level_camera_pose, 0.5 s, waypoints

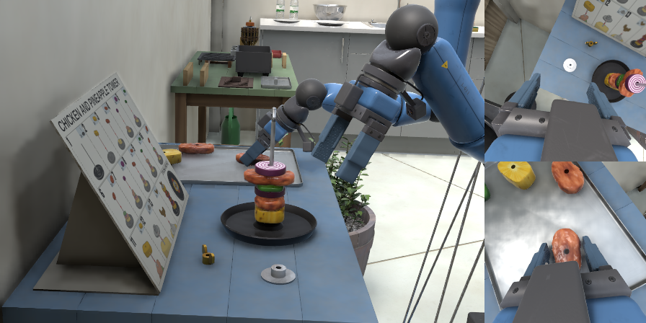R 39 451 1511, -60 77 22, 34 0 94, 66. L 149 275 902, -45 88 -11, -24 0 97, 94. Base. Camera 474, 1 30 96, 100 -3 0
R510613628440577522534500594066 L537569475455588489476500597094 B500500500

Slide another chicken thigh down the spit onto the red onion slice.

R510613628439577521533500594051 B499500500
